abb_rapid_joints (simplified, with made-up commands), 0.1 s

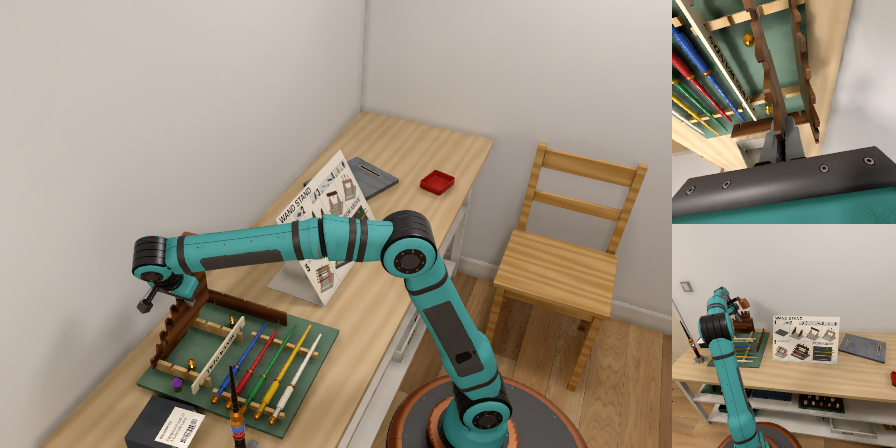R joints -28 20 78 -22 91 115, 775 292 937, 3 -40 -91, 100 8 0, 6. Camera -17 1121 2004, 34 -72 -60, -90 -44 2
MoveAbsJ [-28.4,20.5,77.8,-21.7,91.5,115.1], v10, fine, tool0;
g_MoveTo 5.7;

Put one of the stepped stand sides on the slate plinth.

MoveAbsJ [-26.1,18.4,79.3,-22.3,90.7,111.4], v150, fine, tool0;
g_MoveTo 0.3;
